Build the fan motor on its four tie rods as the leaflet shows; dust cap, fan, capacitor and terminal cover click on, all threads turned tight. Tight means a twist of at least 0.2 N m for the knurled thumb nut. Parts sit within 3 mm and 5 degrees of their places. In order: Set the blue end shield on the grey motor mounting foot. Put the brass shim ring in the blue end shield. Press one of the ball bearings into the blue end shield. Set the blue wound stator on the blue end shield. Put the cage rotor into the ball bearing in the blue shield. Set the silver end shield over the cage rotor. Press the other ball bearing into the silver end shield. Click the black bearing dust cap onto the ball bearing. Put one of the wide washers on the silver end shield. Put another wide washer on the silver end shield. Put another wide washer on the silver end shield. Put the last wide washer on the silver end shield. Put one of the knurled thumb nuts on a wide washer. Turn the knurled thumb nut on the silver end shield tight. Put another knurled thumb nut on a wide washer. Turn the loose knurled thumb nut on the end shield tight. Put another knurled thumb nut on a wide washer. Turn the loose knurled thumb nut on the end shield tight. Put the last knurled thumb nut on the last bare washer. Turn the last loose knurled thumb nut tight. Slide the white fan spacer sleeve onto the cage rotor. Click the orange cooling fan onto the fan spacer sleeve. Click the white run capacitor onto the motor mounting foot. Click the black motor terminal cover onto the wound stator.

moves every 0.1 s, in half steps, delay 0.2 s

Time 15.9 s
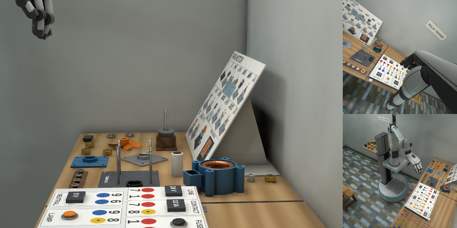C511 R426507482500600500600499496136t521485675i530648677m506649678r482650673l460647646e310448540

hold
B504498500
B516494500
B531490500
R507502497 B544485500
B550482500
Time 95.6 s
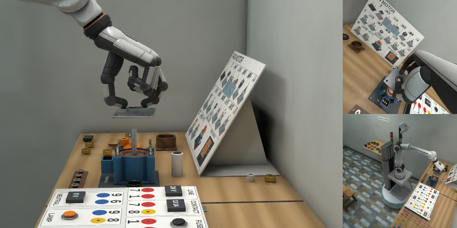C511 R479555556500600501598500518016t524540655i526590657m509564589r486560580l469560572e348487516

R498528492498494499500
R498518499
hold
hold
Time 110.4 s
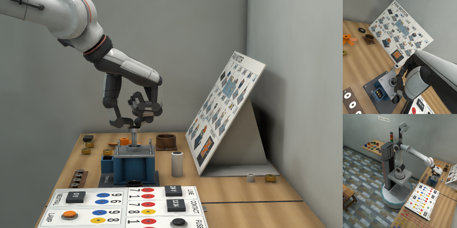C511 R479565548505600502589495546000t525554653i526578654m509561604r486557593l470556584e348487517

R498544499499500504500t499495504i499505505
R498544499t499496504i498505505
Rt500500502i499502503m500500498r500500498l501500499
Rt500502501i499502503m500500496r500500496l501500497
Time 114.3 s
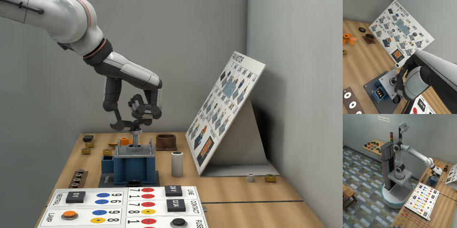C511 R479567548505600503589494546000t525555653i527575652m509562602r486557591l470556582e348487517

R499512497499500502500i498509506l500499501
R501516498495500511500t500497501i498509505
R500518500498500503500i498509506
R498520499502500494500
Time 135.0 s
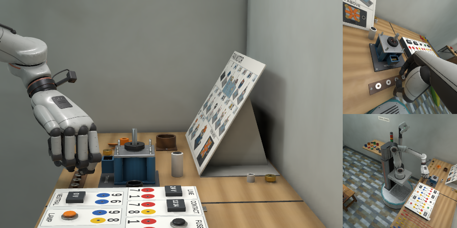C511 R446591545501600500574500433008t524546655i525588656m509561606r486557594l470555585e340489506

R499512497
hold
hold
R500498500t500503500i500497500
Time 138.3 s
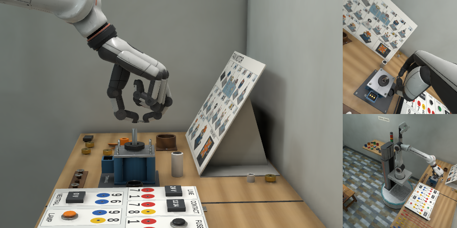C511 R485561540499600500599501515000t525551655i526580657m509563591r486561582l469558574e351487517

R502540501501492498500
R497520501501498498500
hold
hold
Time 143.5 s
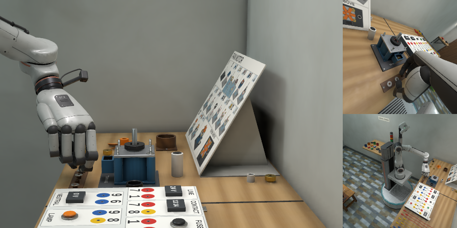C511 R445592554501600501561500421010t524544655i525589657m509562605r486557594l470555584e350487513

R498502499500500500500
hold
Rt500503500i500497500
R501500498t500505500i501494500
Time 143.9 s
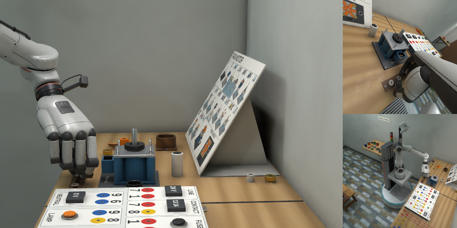C511 R445595554500600501562501421010t524544655i525589657m509562605r486557594l470555584e351487514

hold
Rt500503500i501494500
Rt500502500i500494500
Rt500503500i500494500
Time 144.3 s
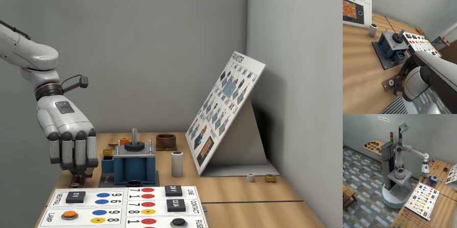C511 R445595554500600501562500421003t524549655i526584657m509562605r486557594l470555584e351487514

Rt500500499i500498499
R498500499t501502498i501497497m500500496r500500496l500501497
Rl501500496
R498496499t500504499i500496499m500500495r500500496l501501496
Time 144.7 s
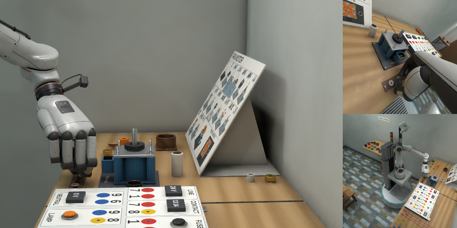C511 R445595554501600501562500421000t524550655i526580658m509562605r486557594l470555584e351487514

R500492500i500496499m500500495r500500496l501501496
R501484498t500503499r500500496
R502472497m500500496r500501496l500501497
R511452491i501496498m500500496r500501496l500501497
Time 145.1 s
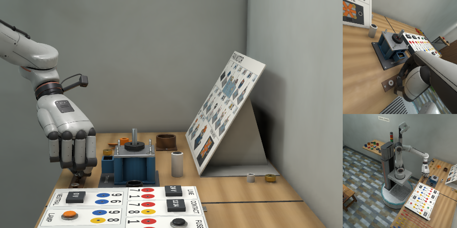C511 R445594554500600501562500421000t524551654i526580657m509562599r486557588l470557579e351487514

R524434483
R545426470m500501497r499501497l500501498
R562428460
R575436452r499502499
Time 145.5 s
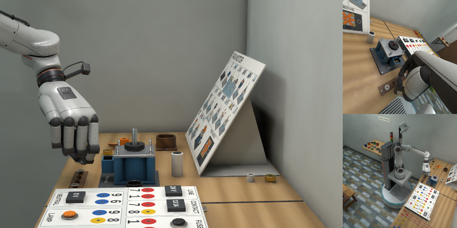C511 R448585552501600501562500421000t524550654i526579657m509562594r486558583l470558575e348487512

R573448451
R563468458
R548488470
R526510484
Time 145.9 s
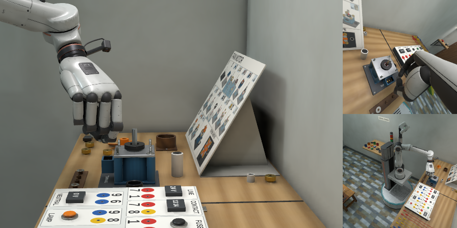C511 R462571543499600501562501421000t524550655i526579657m509563592r486560582l469559574e350487515

R510522492
R499518497
R498506499
hold
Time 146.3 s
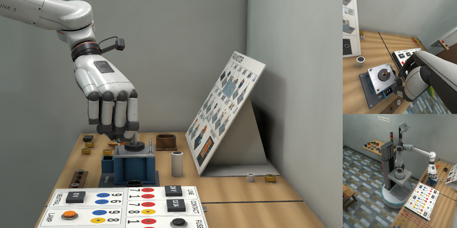C511 R469572539500600501562501421000t524550655i526579657m509563592r485560582l469559574e354486517

hold
hold
R499506497
R499512497
R499512497500502500500
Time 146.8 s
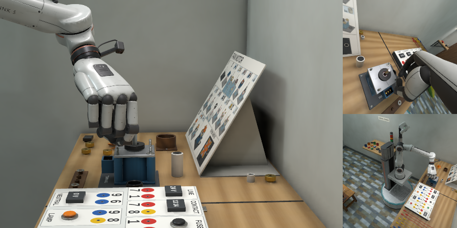C511 R469572539501600501562500421000t524550655i526579657m509563592r485560582l469559574e354486517

R501510498
hold
hold
R498498499
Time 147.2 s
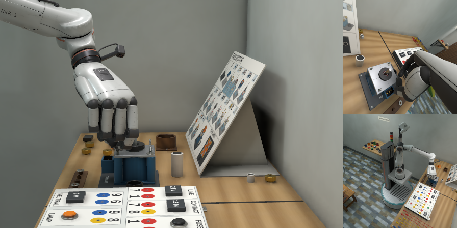C511 R469575538501600501561500421000t524550654i526579657m509563592r485560582l469559574e355486517

hold
R498500499
R498508499
R498514499t500502499i500497498
R498512499t500501500i500499500
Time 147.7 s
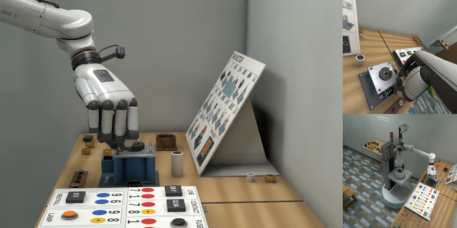C511 R469576538501600501561500421000t524550654i526579657m509563592r485560582l469559574e355486517

R498506499t500499500i500501500
Rt500498500i500502500
R498496499t500497500i500503500
R498482499t500497500i500503500
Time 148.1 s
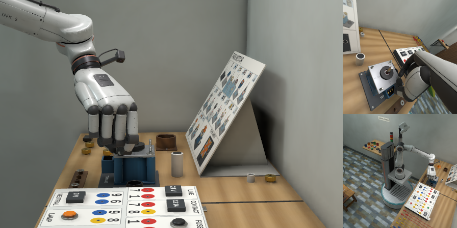C511 R469578538501600501561500421000t524550655i526580657m509563592r485560582l469559574e355486518

R498466499i499504500m500499503r500499503l500499502
R492466497t500495500i499507500m500499508r500500505l500500504
R481474496500502500500t500497500m499500509r500499505l501498507
R460498494500504500500t500499500m499500508r500500505
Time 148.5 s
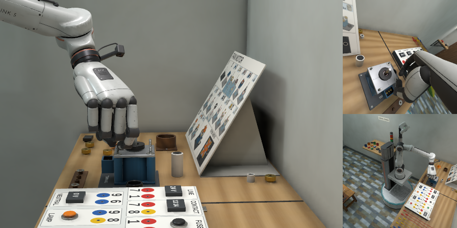C511 R469574538501600501561500421005t524547655i526583657m509562593r486559583l469558575e354486517

R444522493500504500500m500500503l500500502
R431540491500506500500m500500503r500500503l500500502
R424550491500508500500i500499499m500500503r500500503l501499503
R432556492499508502500
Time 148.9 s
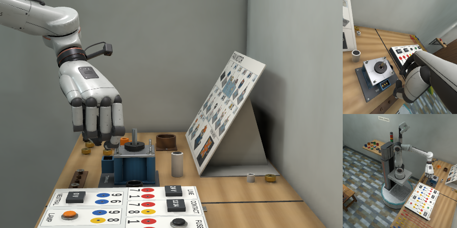C511 R460575537501600501559500419010t524544655i525589657m509562603r486559590l469557581e348487514

R446558494501506503500r500499502
R469548496501504503500
R488532496r500499501
R498516499r500499501
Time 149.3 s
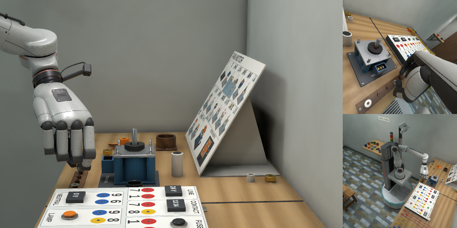C511 R446587536501600501554500416009t524545655i525589656m509561605r486558593l470556584e341488509

hold
hold
hold
hold
R499510497
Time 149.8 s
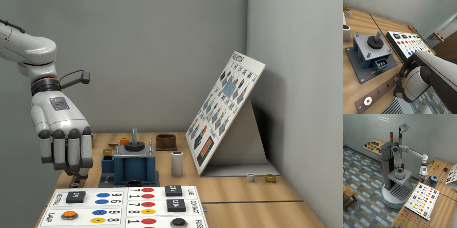C511 R446590536501600500554500416009t524545655i525589656m509561605r486557594l470556584e342488509

R499520497
R500524500
R500520500
hold
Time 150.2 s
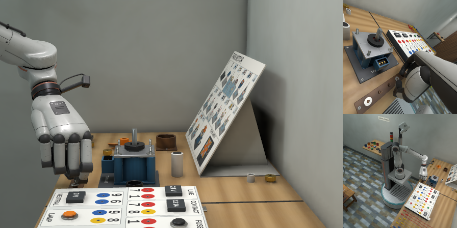C511 R446592536500600500554500416009t524545655i525589656m509561605r486557594l470556584e343488510

hold
R500500500
R500500500t500505500i500495500
hold
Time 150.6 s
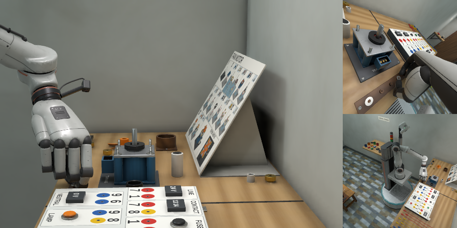C511 R446595536501600500554500416009t524545655i525589656m509561605r486557594l470556584e344487511

Ri500495500
Rt500503500i500495500
Ri500495500
Rt500503500i501495500
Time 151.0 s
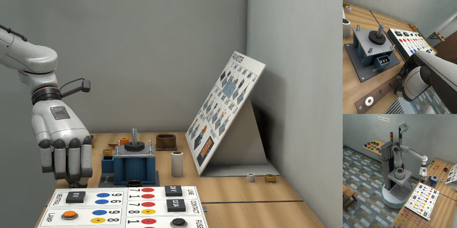C511 R446595536501600500554500416002t524549655i525584657m509561605r486557594l470556584e344487511

Rt500499499i500499499
Rt501501499i501498498m500500498r500500498l500500499
Rt501502498i501497498m500499495r500500496l501500496
Rt500503499i500496499r500500496
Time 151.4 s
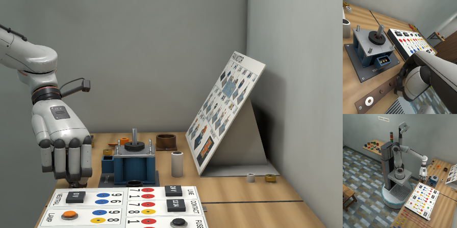C511 R446595536501600500554500416000t524551655i526581657m509561605r486557594l470556584e344487511

Rt500503499m500500495r500500496l501501496
R498496499m500500495r500500496l501501496
R498488499m500500496r500501496
R500480500500498500500m500500496r500501496l500501497
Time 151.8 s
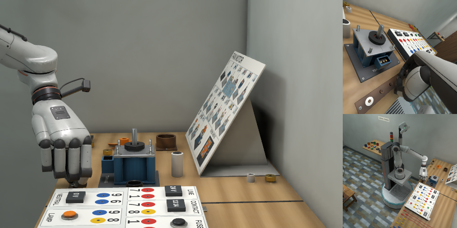C511 R446595536501600500554500416000t524551654i526580657m509561600r486557589l470556580e344487511

R504466501500490500500
R508448503500482500500m500501497r499501497l500501498
R519432508501476498500
R535424517500470500500m500502498r500502498l500501499
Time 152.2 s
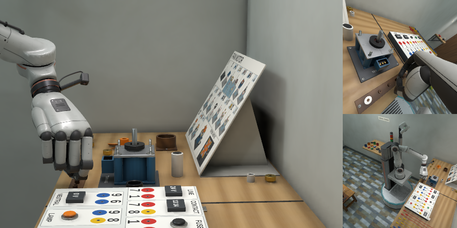C511 R446589536501600500558500419000t524551654i526580657m509561594r486558584l470558576e342488509

R549422524500466500500
R560428529500464500500
R568438535501464498500
R576446538501464498500
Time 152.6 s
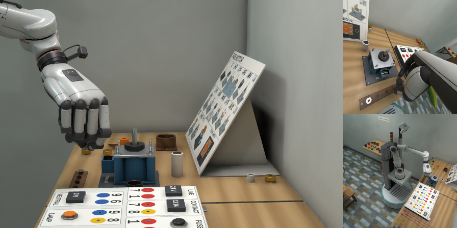C511 R453575540500600500573500432000t524551654i526580657m509563592r486559582l469559574e338489508

R579454538501464498500
R582460540501464498500
R579476540502466497500
R574498537502470497500
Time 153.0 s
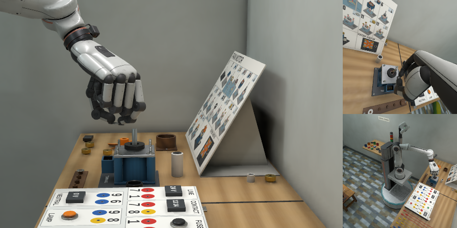C511 R471562549499600500590500457000t524551654i526580657m509563591r486559582l469559574e345487513

R560526529502472497500
R538550519502474497500
R518556510502478497500
R505548503502488497500
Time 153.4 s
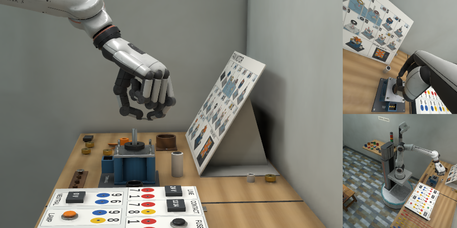C511 R485564556499600499598501479000t524551654i526580657m509563591r486559582l469559574e357486518

R500530500
R498514499
R498502499501500498500
hold
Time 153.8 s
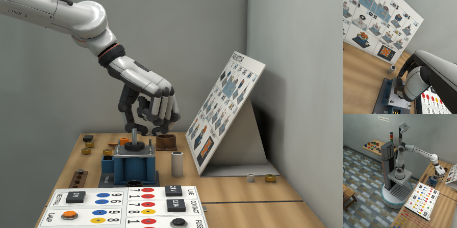C511 R487572557500600500599500487000t524551654i526580657m509563591r486559582l469559574e359487519

hold
hold
R499506497502500501500
R499512497
R499514497
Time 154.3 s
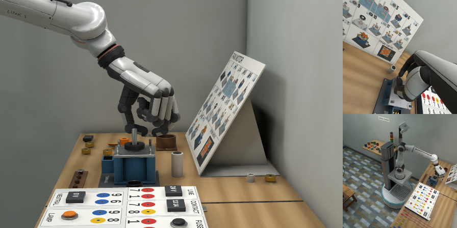C511 R487572557501600500599499487000t524551654i526580657m509563591r486559582l469559574e359486519

R498510499
hold
hold
hold
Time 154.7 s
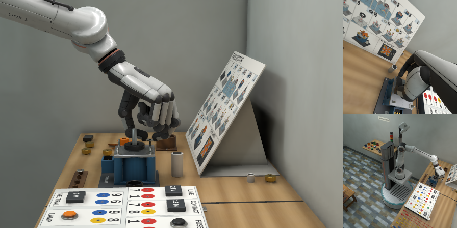C511 R487575557500600501599500487000t524551654i526580657m509563591r486559582l469559574e360487519

R498508499
R498516499t500502499i501497498
R498512499t500501500i500499500
R498504499t500499500i500501500
Rt500498500i500502500
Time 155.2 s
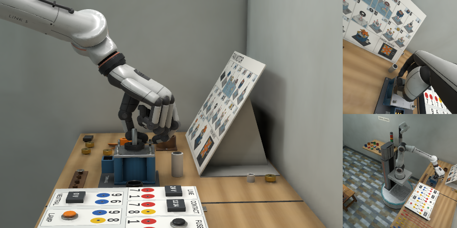C511 R487577557500600501599500487000t524551654i526580657m509563591r486559582l469559574e360487520

R498496499t500497500i500502500
R498480499t500496500i499505500m500499502r500499502l500499502
R497462498t500498500i499503500m500499507r500498506l501497504
R488450499500512500500t500496500i499506499m500499510r500499506l500499503
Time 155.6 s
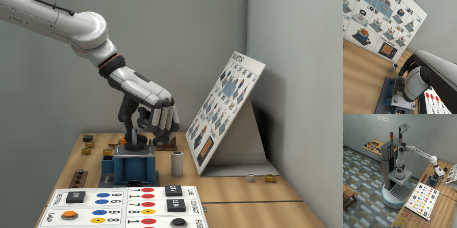C511 R487578557500600501599500487002t524549654i526582657m509563591r486559582l469559574e360487520

R479448502500526500500t500498500m500500504r499500505l500499502
R463460504500534500500m500500503r499501504l500500502
R449476506500536500500m500500503r500500503l500500502
R442490506500536500500m500499505r500500503l501500502
